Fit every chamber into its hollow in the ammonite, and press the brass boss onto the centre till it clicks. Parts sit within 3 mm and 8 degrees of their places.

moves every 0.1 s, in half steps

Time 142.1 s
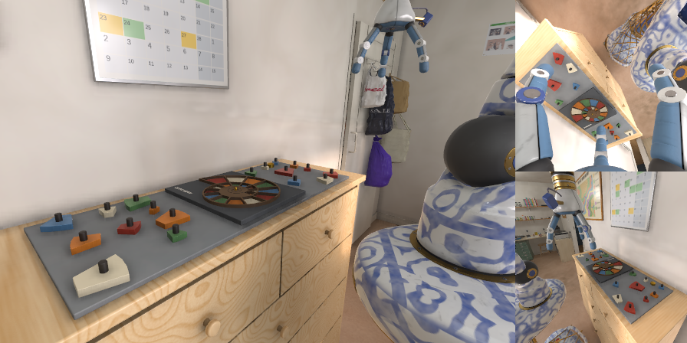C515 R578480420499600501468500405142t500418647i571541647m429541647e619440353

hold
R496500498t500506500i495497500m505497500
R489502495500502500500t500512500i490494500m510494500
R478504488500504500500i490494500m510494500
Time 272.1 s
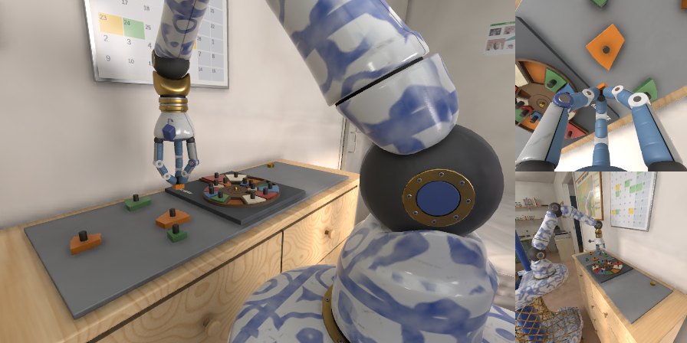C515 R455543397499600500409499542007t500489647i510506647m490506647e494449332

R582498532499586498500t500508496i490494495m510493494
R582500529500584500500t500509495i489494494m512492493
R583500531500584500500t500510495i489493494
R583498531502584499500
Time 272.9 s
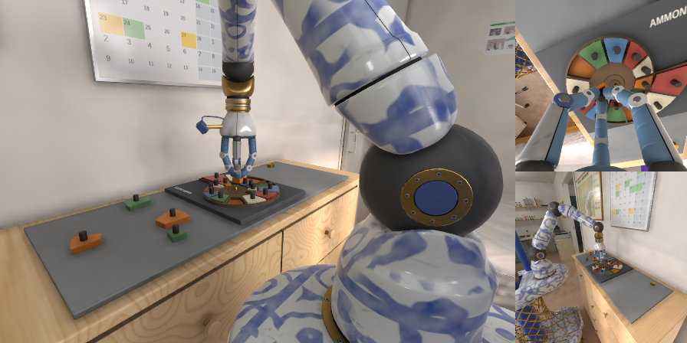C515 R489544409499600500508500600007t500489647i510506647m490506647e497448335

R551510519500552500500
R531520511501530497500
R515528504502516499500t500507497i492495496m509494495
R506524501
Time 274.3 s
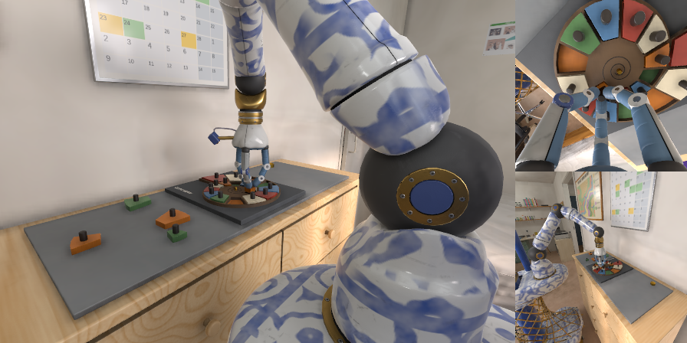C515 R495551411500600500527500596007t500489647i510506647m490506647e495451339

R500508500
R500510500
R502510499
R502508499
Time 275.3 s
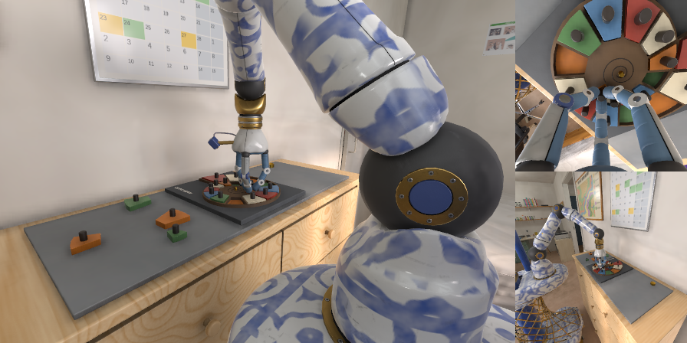C515 R495553411500600500527500596009t500488648i511506647m489507647e494452340

Rt500498500i501501500m499501500
Rt500498499i502501499m498501499
Rt500497499i503501499m498501499
Rt500495500i504503500m495502500
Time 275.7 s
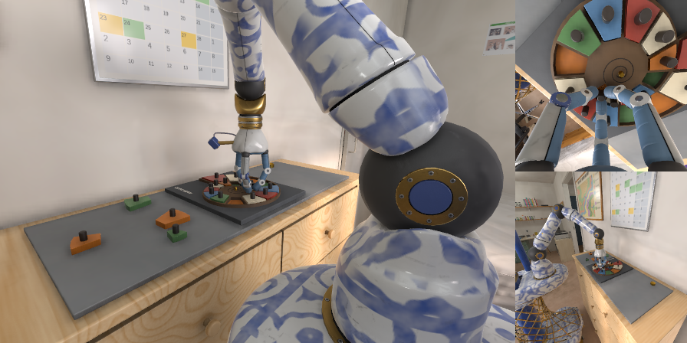C515 R495553411500600500527500596013t500486647i513507647m488508647e494452340

Rt500496500i503502500m496502500
hold
Rm499500500
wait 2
R500488500
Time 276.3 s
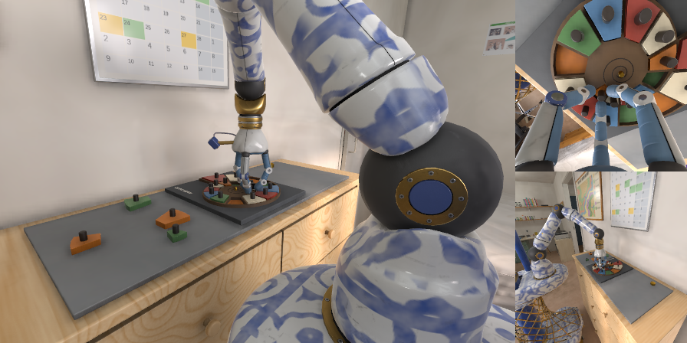C515 R495553411500600500527500596021t500482647i515509647m484509647e494452340

R500476500t500498500i502501500m499501500
R491466494
R481466486
R462474472500502500500
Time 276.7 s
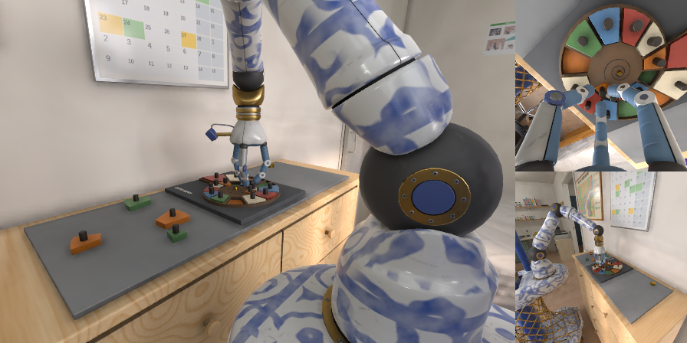C515 R493548410500600500527500596024t500480647i517510647m483510647e495449337

R445486457e489490459
R427494441500502500500e486492450
R414500432500504500500e485494445
R409500428498504501500e486498447
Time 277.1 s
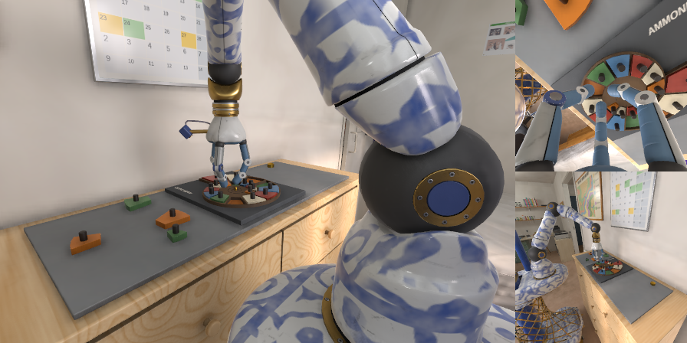C515 R479546399500600500529500596024t500480647i517510647m483510647e493448327

R408500427498504501500e484500448
R407500425498504501500
R408500427500504500500
R406500428501504502500
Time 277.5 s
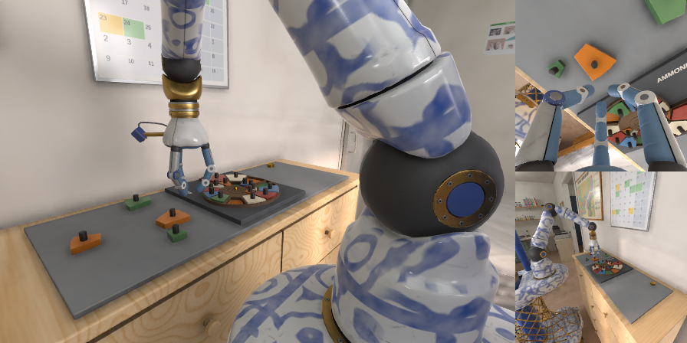C515 R460546383500600500532500595024t500480647i517510647m483510647e489448316

R409500428499504503500
R409498428498504501500
R406500428498504501500e472522458
R409500428
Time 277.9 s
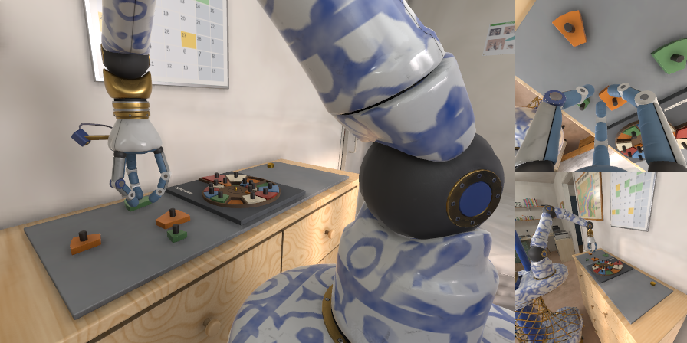C515 R443546370500600500534500594024t500480647i517510647m483510647e485451308

R413500431501504502500
R425500442
R441500455498502501500
R465502473
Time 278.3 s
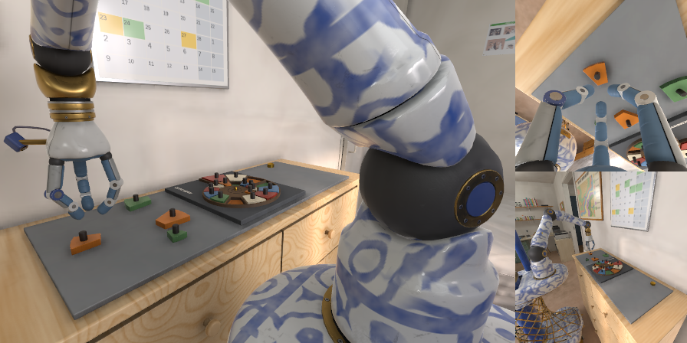C515 R424546356500600500536500593024t500480647i517510647m483510647e480456302

R484504487
R495506496
R500506500
R501504502
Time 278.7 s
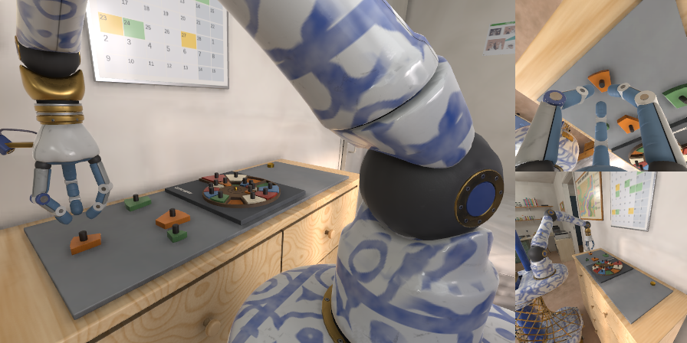C515 R422547354500600499537501593024t500480647i517510647m483510647e479457302

R500502500
hold
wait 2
R501510502
R501522502
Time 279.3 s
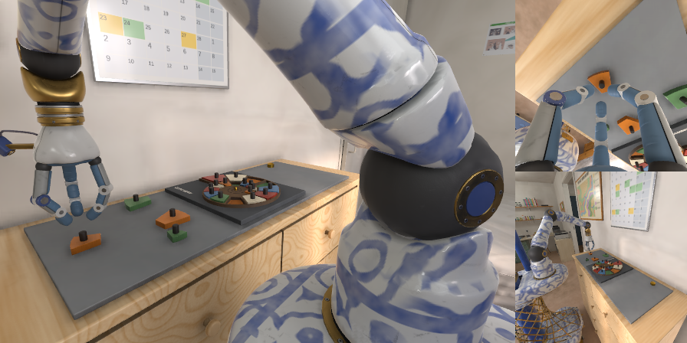C515 R422548354499600499537501593024t500480647i517510647m483510647e478458302

R501530502
R500532500
R500530500
R500524500t500503500i497499500m503498500
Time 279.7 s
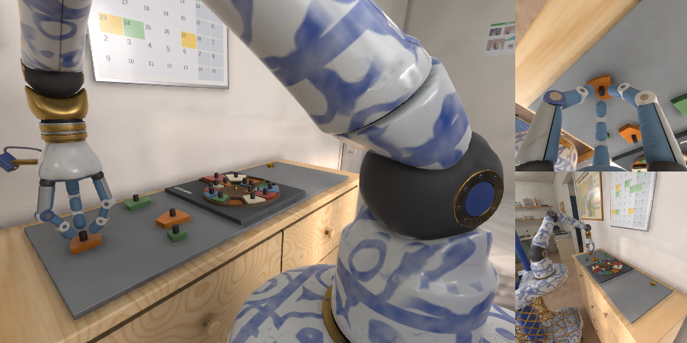C515 R422554354500600499536501593024t500480647i517510647m483510647e476460302

R501514502501502502500t500506500i496497500m505497500
R501508502i496497500
R500504500t500506500i495497500m505497500
Rt500506500i495497500m505497500
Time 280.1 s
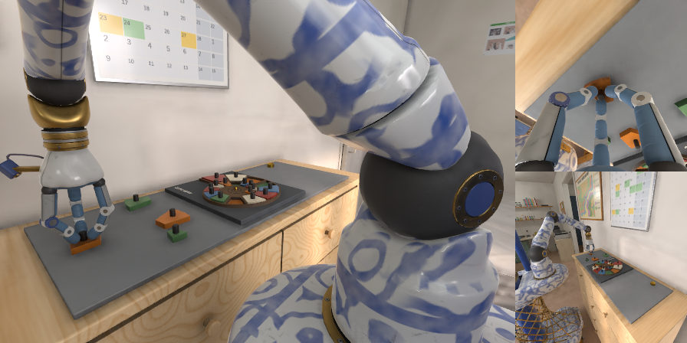C515 R422557354499600500537501593013t500486647i513507647m488507647e476460302

Rt500506500i495498500m505497500
Rt500501499m501499499
Rt500504497i495497497m506497496
Rt500507496i491495494m510494494
